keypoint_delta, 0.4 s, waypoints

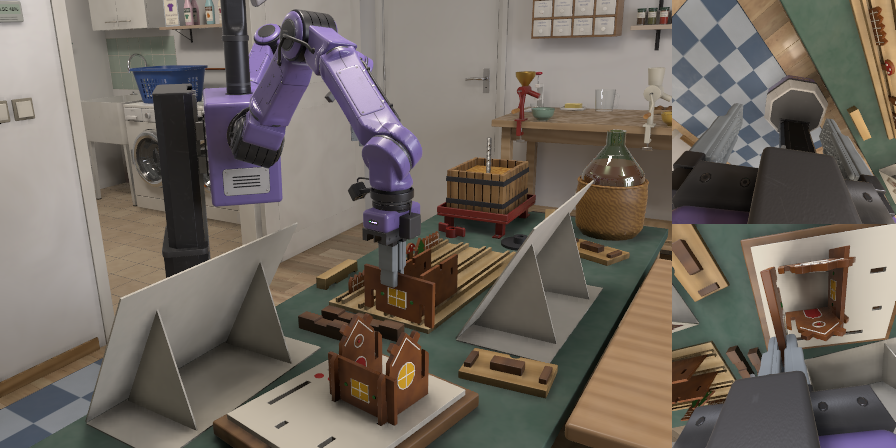R 78 397 984, -1 100 1, -66 0 -75, 8. L 58 315 1879, 0 100 -1, 19 -1 -98, 94. Camera 625, -1 29 96, 100 4 0

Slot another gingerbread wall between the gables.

R495565484505501499497501494 L500501500499499499500499499
